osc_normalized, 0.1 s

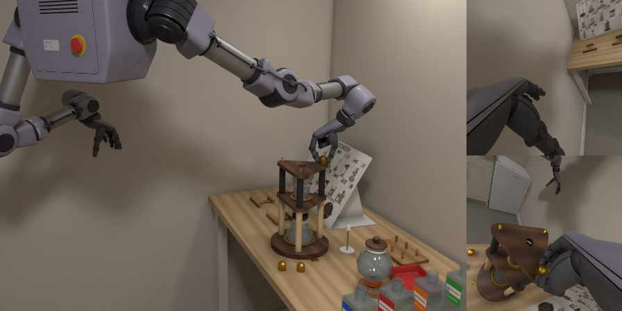R 532 -449 301, 0 0 -100, -3 100 0, 17, tips 15 32 124, 22 64 125, 5 63 124, -12 43 55, -28 40 51. L 333 306 291, 0 -1 -100, -100 0 0, 96, tips 15 12 123, 26 -105 124, 5 -106 125, -16 -106 122, -40 -102 103. Base. Camera -827 -835 706, 85 45 -27, 47 -88 -1

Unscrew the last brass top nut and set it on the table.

[-0.002, 0.000, 0.000, -0.006, 0.001, -0.132, 0.93, -0.001, -0.066, 0.025, 0.003, 0.037, 0.012, 0.000, 0.034, 0.013, 0.000, 0.000, 0.000, 0.000, 0.000, 0.000, 0.000, 0.000, 0.000, 0.000, 0.000, 0.000, -1.00, 0.000, 0.000, 0.000, 0.000, 0.000, 0.000, 0.000, 0.000, 0.000, 0.000, 0.000, 0.000, 0.000, 0.000, 0.000, 0.000, 0.000, 0.000]
